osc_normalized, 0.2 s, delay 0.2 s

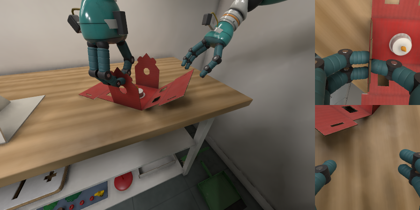R 424 -355 69, 10 60 -79, 97 -23 -5, 88, tips 0 -53 146, 12 52 147, -12 52 147. L 426 -91 80, -1 0 -100, 58 -81 -1, 0, tips 0 10 130, 12 -4 130, -12 -4 131. Base. Head -32 39. Camera 174 -45 202, 66 -41 -63, -53 -85 0

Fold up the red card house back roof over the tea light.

[0.017, -0.004, -0.005, -0.005, -0.013, 0.024, -0.40, 0.000, 0.000, 0.000, 0.000, 0.000, 0.000, 0.000, 0.000, 0.000, 0.063, 0.022, 0.000, -0.008, -0.010, -0.257, 1.00, 0.000, 0.000, 0.000, 0.000, 0.000, 0.000, 0.000, 0.000, 0.000, 0.000, 0.000, 0.000, 0.000, 0.000]
